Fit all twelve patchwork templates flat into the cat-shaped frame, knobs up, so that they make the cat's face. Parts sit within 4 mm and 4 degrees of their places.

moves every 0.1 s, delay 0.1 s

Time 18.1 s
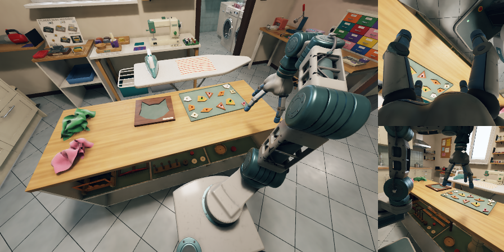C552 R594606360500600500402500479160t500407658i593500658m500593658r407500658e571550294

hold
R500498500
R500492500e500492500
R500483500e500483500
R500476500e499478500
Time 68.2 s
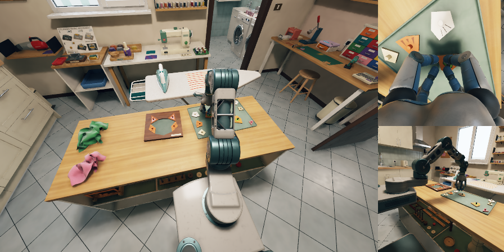C552 R535672418500600499586501550022t500480657i520500657m500521658r479500658e535571356

R515518507501493499500
R505518503
R501514500
R500508499500500500500
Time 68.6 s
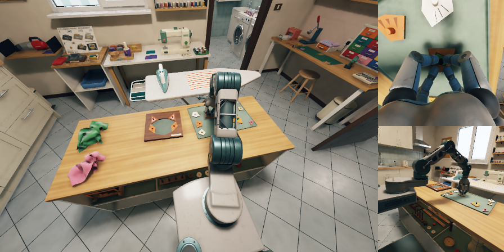C552 R544680422500600500579500561022t500480657i520500657m500521658r479500658e540577360

R500503500
R499501500
hold
hold
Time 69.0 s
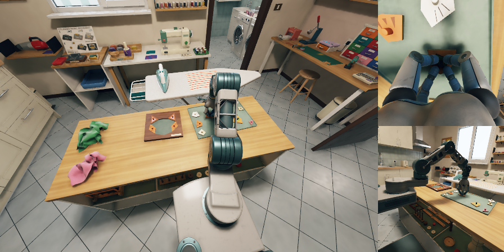C552 R544682422500600500579500561022t500480657i520500657m500521658r479500658e540578361

R500500500
Rt500504500i495500500m500495500r505500500
hold
Rt500504500m500495500r505500500
Rt500504500i495500500m500495500r506500500
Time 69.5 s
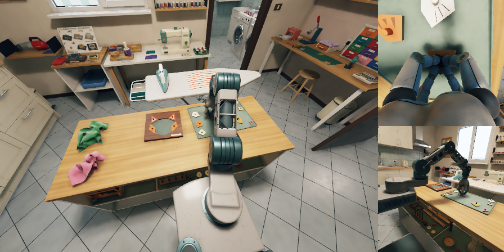C552 R544682422500600500579500561015t500483657i517500657m500517658r483500658e540578361

Rt500504500i495500500m500495500r506500500
Rt500504500i495500500m500495500r506500500
Rt500501500i498500499m500498499r503500499
Rt500504497i493500495m500492495r508500495
Rt500507495i487500492m500487492r514500491
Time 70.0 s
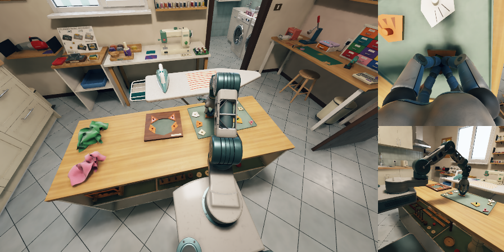C552 R544682422500600500579500561009t500486658i514500658m500514659r487500659e540578361

Rt500509495i484500491m500484491r516500490
hold
hold
R500496500
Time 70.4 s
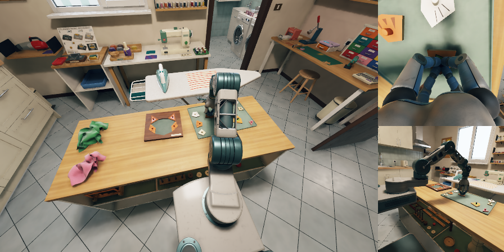C552 R544682422500600500579500561007t500487656i513500657m500513657r488500657e540578361

R500490500
R496481499500501500500
R490475498500502500500
R474478493500505500500
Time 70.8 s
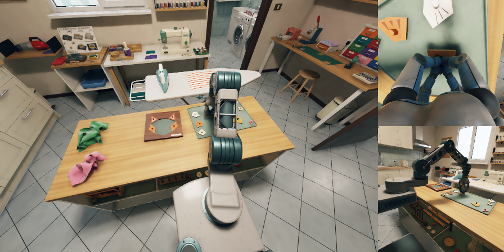C552 R543676421500600500580500560006t500487656i513500657m500513657r488500657e540576359

R459485489500508500500
R445493486500510500500
R437498485499512500500
R434500484499513500500
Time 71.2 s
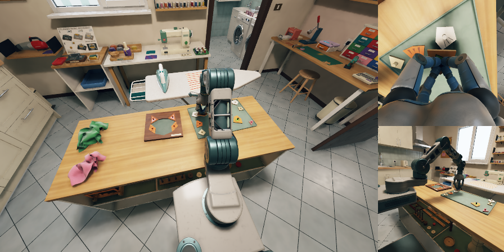C552 R524671417500600500587500550006t500487656i513500657m500513657r488500657e531570355

R433500484500513500500
R434500483500513500500
R434500483500513500500
R434500483500513501500
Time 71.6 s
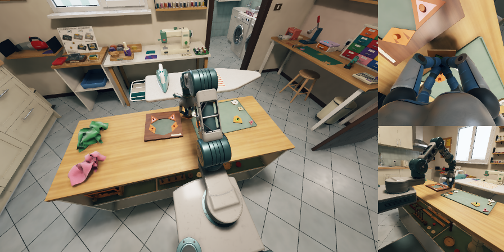C552 R496671410500600500595500532006t500487656i513500657m500513657r488500657e514569351

R433500483500512501500
R434500484500512500500
R434500484500513500500
R436500484500513501500
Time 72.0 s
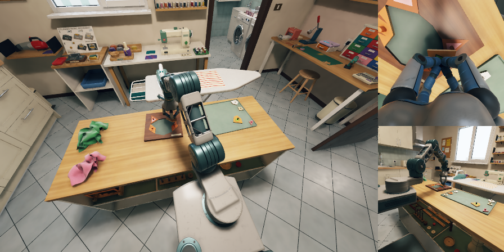C552 R468671403500600500599500514006t500487656i513500657m500513657r488500657e498570347

R440501485500512501500
R454505488500509500500
R468509492500506500500
R484510496
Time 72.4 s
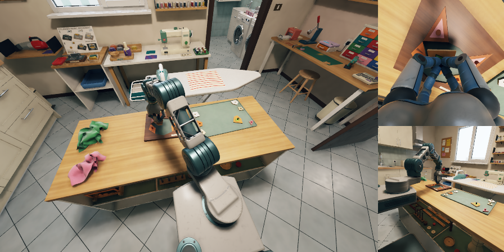C552 R447672398500600499600500499006t500487656i513500657m500513657r488500657e483576344

R495511499
R500508500
R500505500
hold
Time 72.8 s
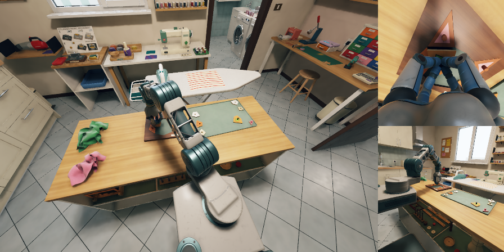C552 R443676397500600499600500497006t500487656i513500657m500513657r488500657e480579345

hold
hold
R501500500
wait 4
R501501500
R501503500
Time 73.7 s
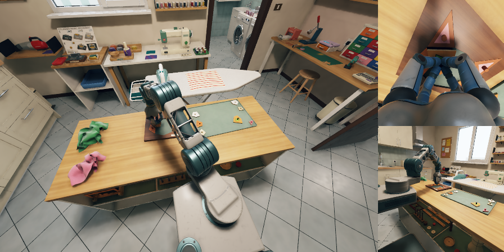C552 R443677397500600500600500497006t500487656i513500657m500513657r488500657e480579345

R501505500
R500505500
R500505500
R499504500
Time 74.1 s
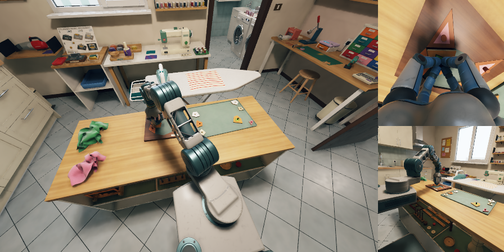C552 R443679397500600500600500497006t500487656i513500657m500513657r488500657e480579345

R497503500
R496502501
R497502501
hold
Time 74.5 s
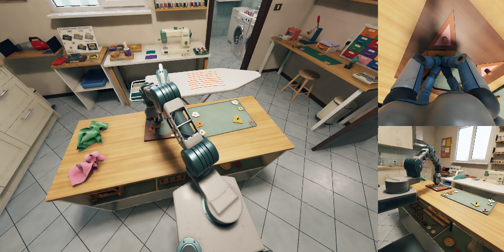C552 R442680397500600499600500497006t500487656i513500657m500513657r488500657e479581346

hold
Rt500506497i487500493m501487493r513500493
Rt500503498i495500497m500495497r506500497
Rt500499500i501500500m500501500r499500500
Rt500497500i503500500m500503500r497500500
Rt500495500i505500500m500505500r495500500
R500501500t500494501i506500500m500507500r493500500
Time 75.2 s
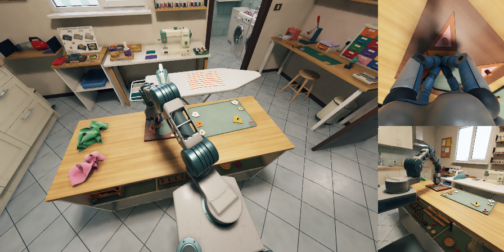C552 R442680397500600500600500497010t500485657i515500657m500515658r486500658e479581346

Rt500496501m500505500
Ri502500500
Ri501500500
R501497500
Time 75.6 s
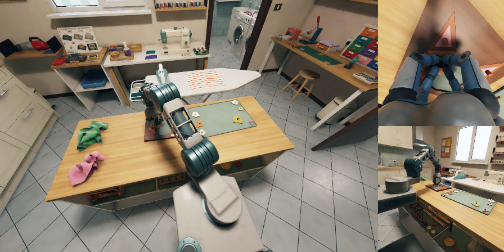C552 R442680397500600500600500497021t500480657i520500657m500520657r480500658e479581346

R501493500
R503485500500498500500
R508478500500496500500
R522480500500488500500
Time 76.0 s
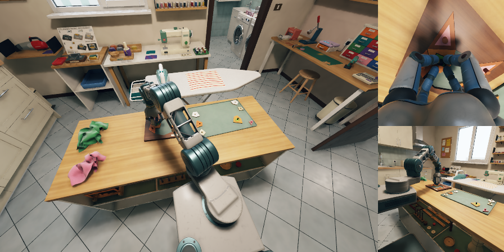C552 R442677397500600500600500498021t500480657i521500657m500520657r479500658e480579345

R537487501500479500500
R551494502500471500500e536480502
R561498501500465500500
R566500501499463500500
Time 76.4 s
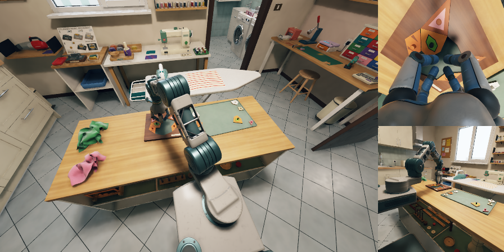C552 R456671398500600500597500526021t500480657i521500657m500520657r479500658e490571344

R566500501499462499500
R566500502500462499500
R567500502500461500500
R567500502499461500500
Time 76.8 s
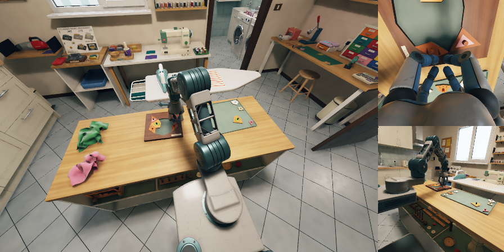C552 R484672398500600500569500573021t500480657i521500657m500520657r479500658e508564344

R565500501499462499500t500499500
R560504501500465499500
R553508501500469499500
R538513501500478499500
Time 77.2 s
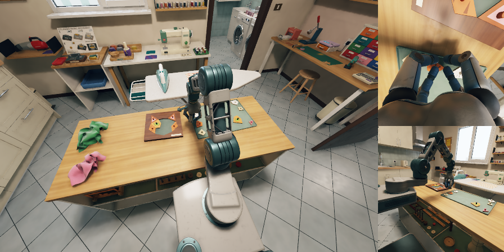C552 R511672398500600500521500598022t500479657i521500657m500521657r479500658e525562344

R522517500500487500500
R509519500500494500500
R503516500
R500511500
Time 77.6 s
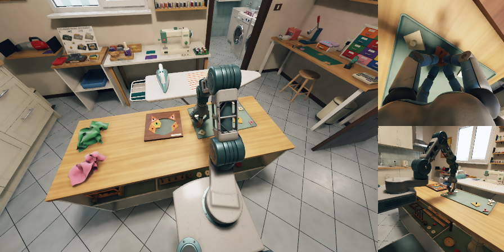C552 R522679399500600500498500600022t500479657i521500657m500521657r479500658e532564347

R500506500
hold
hold
hold
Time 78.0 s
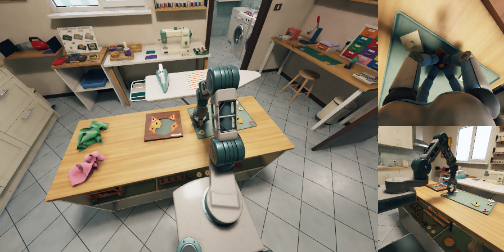C552 R523682399500600500498500600022t500479657i521500657m500521657r479500658e531565349

Rt500505500i496500500m500495500r505500500
hold
Rt500505500i496500500m500495500r506500500
Rt500505500i495500500m500495500r506500500
Rt500505500m500495500r506500500
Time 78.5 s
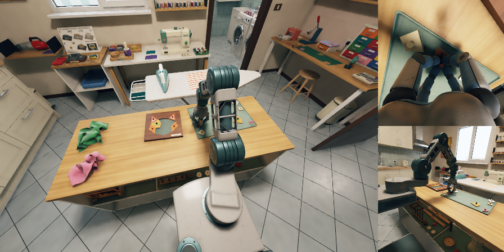C552 R523682399500600500498500600012t500484658i517500657m500516657r484500658e531565349

Rt500505500i495500500m500495500r506500500
Rt500502499i498500499m500498499r503500499
Rt500505497i493500496m500492495r508500495
Rt500509494i487500492m500486491r514500491
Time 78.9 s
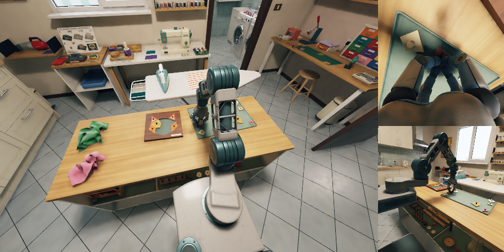C552 R523682399500600500498500600009t500487658i515500658m500514658r487500659e531565349

Rt500510494i485500491m500484491r516500490
Ri486500492
hold
Rr515500492
hold
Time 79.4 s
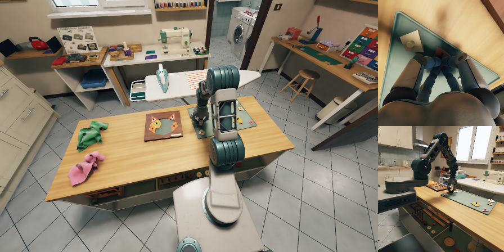C552 R523682399500600500498500600006t500488657i514500657m500513657r488500657e531565349

hold
R500496500
R499491500
R496482500500502500500
R491476500500505500500
R478478502500513500500
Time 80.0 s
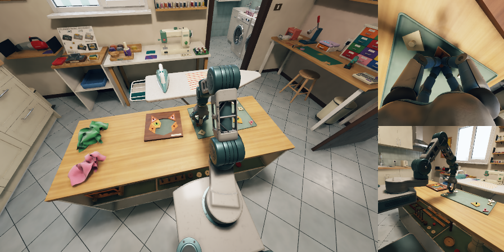C552 R522678399500600500499500600006t500488657i514500657m500513657r488500657e531563346

R463485503499522500500
R448493504499530500500
R440498505500535500500
R436500505500538500500
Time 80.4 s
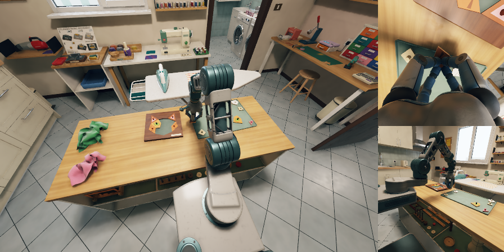C552 R508671400500600500528500596006t500488657i514500657m500513657r488500657e523562344

R435500505500538500500
R435500505501538500500
R436500505501538500500
R439501504501537500500
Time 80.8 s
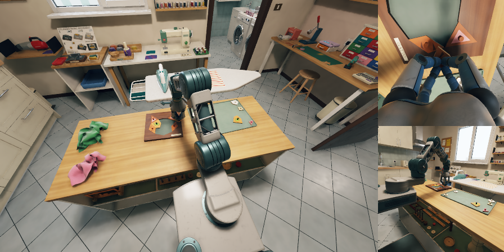C552 R480671402500600500574500567006t500488657i514500657m500513657r488500657e505567346

R444502504501534500500
R457505503501526501500
R472508502501517501500
R487511501500508501500
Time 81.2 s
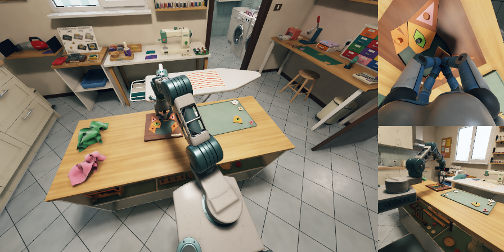C552 R457672404501600500597499525006t500488657i514500657m500513657r488500657e490575348

R495511500
R500508500
R501504500501500500500
hold
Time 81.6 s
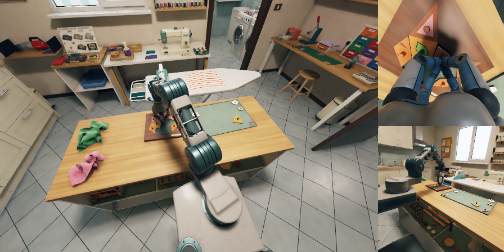C552 R454676404500600500598500518006t500488657i514500657m500513657r488500657e487579349

hold
R500500500
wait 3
R500501500
R501502500500498500500
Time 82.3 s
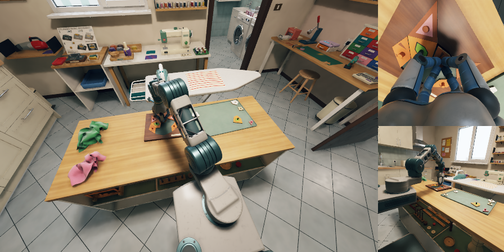C552 R454677404500600501598500518006t500488657i514500657m500513657r488500657e487579349

R501503500
R501504500
R500505500
R500505500
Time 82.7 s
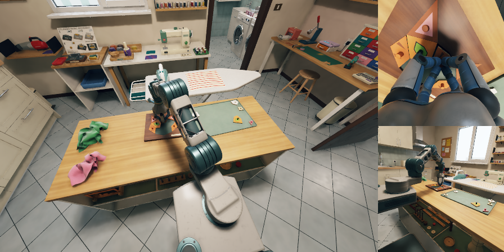C552 R454678404500600500598500520006t500488657i514500657m500513657r488500657e487579349

R498504500
R497503501
R495502502
R497502501
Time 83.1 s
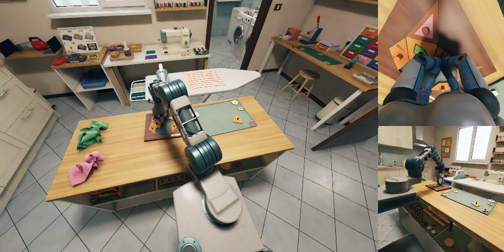C552 R453680404500600500598500520006t500488657i514500657m500513657r488500657e486580350

R499501501
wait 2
Rt500505498i492500497m500491496r509500496
Rt500501500i499500500m500499500r501500500
Rt500498500i502500500m500502500r498500500
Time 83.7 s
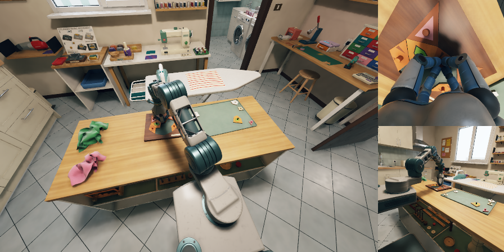C552 R452680405500600500598500520007t500487657i514500657m500513657r488500658e485581350

R500501500t500496500i504500500m500504500r496500500
Rt500494499i506500499m500506499r493500499
Rt500494500i506500500m500506500r493500499
Ri503500500m500504500r493500499
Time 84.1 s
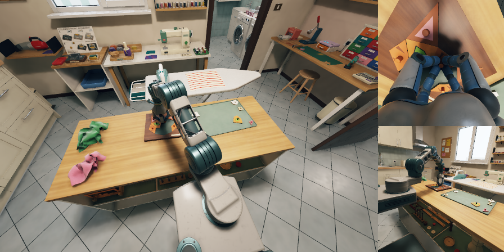C552 R452681405500600501598500520016t500482657i518500657m500518657r483500657e485581350

Rr497500500
R500498500
R500494500r501500500
R502488500r501500500
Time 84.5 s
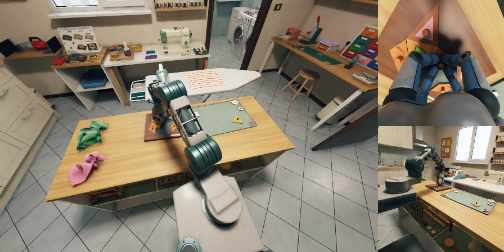C552 R452680405500600500598500520022t500479657i520500657m500521657r478500657e486581350

R507480500500501500500
R518478501500504500500
R534485502500508500500
R550493502499511500500
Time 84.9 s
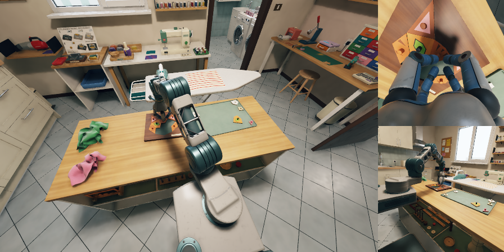C552 R458672405500600501599500516022t500479657i520500657m500521657r479500657e489577348

R561497502499514500500
R567499502500516500500e540484501
R569500502500516500500
R570500503499515500500
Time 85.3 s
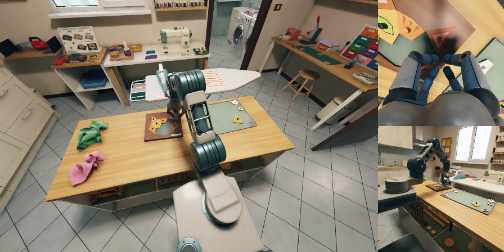C552 R484671406500600501600500495022t500479657i520500657m500521657r479500657e503569348

R569500503499515500500
R568500502500516499500
R569500502500516499500
R568499502500516500500
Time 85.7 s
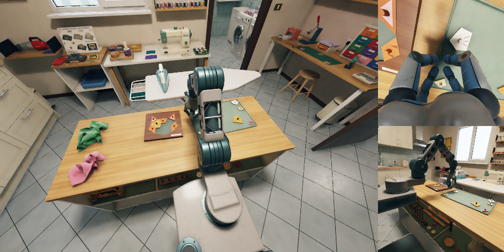C552 R513671406500600501596500472022t500479657i520500657m500521657r479500657e518565348

R569500502500516500500
R569500503500516500500
R568500503499515500500
R569500503499515500500
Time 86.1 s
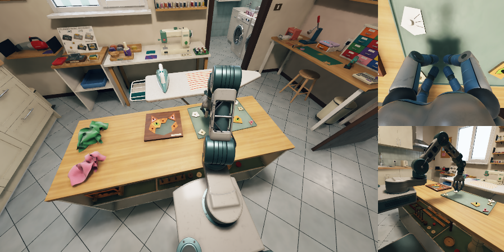C552 R542671408500600501587501451022t500479657i520500657m500521657r479500657e534564348

R569500502500516499500
R568500502500516499500
R568500502500516500500
R566502502500515500500
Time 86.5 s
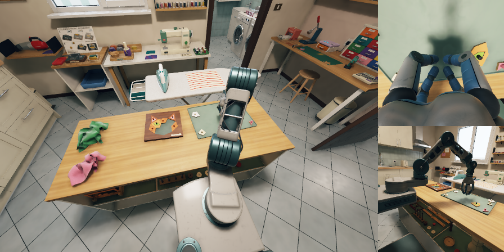C552 R571671408500600500574500432022t500479657i520500657m500521657r479500657e549567350

R561505502501514500500
R549510502501511499500
R532516501500507499500
R516519501500504499500
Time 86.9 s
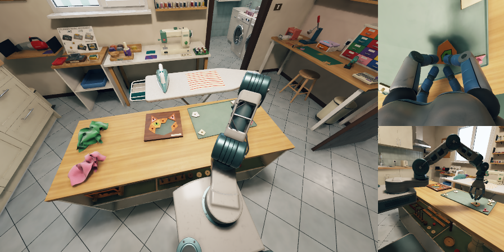C552 R594674409500600500560500420022t500479657i520500657m500521657r479500657e564574352

R506518501
R501514501
R500508500
R499504500
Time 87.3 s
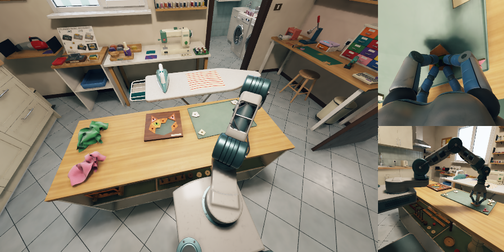C552 R597681409500600500558500418022t500479657i520500657m500521657r479500657e568579355

hold
hold
hold
Rt500505500i496500500m500495500r504500500
hold
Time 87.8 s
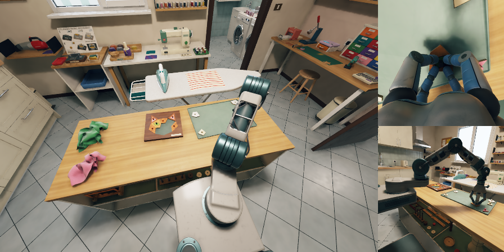C552 R597682409501600500558500418022t500479657i520500657m500521657r479500657e568579355

Rm500495500
Rt500505500i496500500m500495500r504500500
Rt500505500i496500500m500495500r504500500
Rt500505500i496500500m500495500r504500500
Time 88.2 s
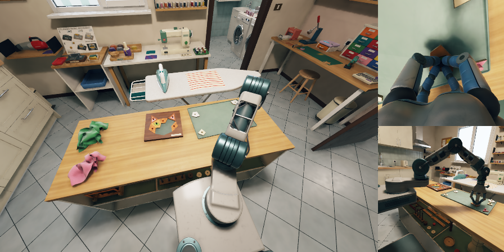C552 R597682409501600500558500418010t500486658i516500657m500515658r484500657e567579355

Rt500499500i500500501m500500499r504500501
Rt500499499i501500500m500500499r504500500
Rt500505498i495500498m500493497r504500498
Rt500510496i489500494m500487494r508500494
Ri488500494m500486494r509500494
